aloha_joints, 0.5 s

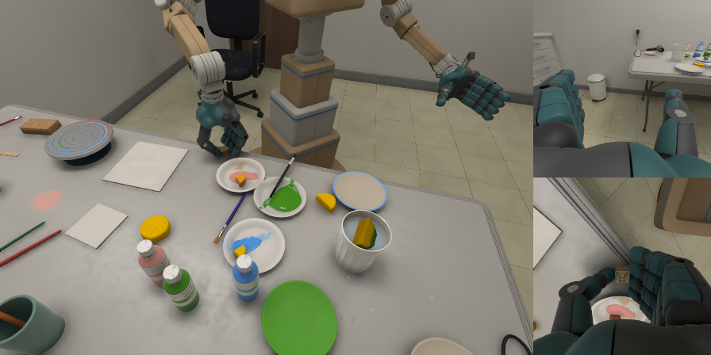R joints -15 51 97 -128 78 85, 292 -530 28, 2 3 -100, -10 99 3, 25, tips 0 -27 180, 43 24 184, 14 24 184, -14 24 184, -43 24 184. L joints 2 26 63 132 -49 -25, 558 318 98, 81 -58 -9, -58 -81 1, 156, tips 0 97 180, 43 -93 183, 14 -93 183, -14 -93 183, -43 -93 183. Torso joints 575. Camera 959 -724 589, -61 33 -72, 47 88 1
[0.026, 0.457, 1.104, 2.307, -0.859, -0.439, 1.00, 0.000, 0.097, 0.180, 0.043, -0.093, 0.183, 0.014, -0.093, 0.183, -0.014, -0.093, 0.183, -0.043, -0.093, 0.183, -0.269, 0.898, 1.691, -2.226, 1.361, 1.484, 0.16, 0.000, -0.027, 0.180, 0.043, 0.024, 0.184, 0.014, 0.024, 0.184, -0.014, 0.024, 0.184, -0.043, 0.024, 0.184, 0.575]

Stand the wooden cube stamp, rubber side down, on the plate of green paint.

[0.026, 0.457, 1.105, 2.307, -0.859, -0.439, 1.00, 0.000, 0.097, 0.180, 0.043, -0.093, 0.183, 0.014, -0.093, 0.183, -0.014, -0.093, 0.183, -0.043, -0.093, 0.183, -0.268, 0.898, 1.691, -2.225, 1.361, 1.484, 0.04, 0.000, -0.011, 0.175, 0.043, 0.018, 0.181, 0.014, 0.017, 0.181, -0.014, 0.017, 0.181, -0.043, 0.018, 0.181, 0.575]
